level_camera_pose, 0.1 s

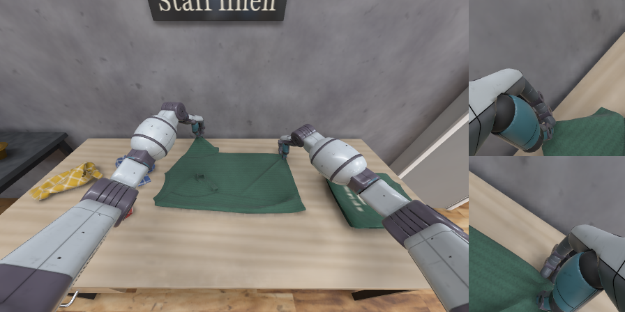R 290 630 692, 0 100 1, 0 -1 100, 24, tips 21 36 153, 30 80 155, 6 80 155. L -213 555 783, 2 100 5, -37 5 -93, 0, tips 22 -56 150, 31 -68 153, 6 -66 153. Base. Head 0 43. Camera 1452, 0 68 73, 100 0 0
R572658423500600501500499600024t500500500i500500500m500500500 L447639446502600505463505407000t500500500i500500500m500500500 B500500500 E500500

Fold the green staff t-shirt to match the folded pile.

R573658423500600501500499600008t502514496i500491498m500495498 Lt502488495i499510495m500503499
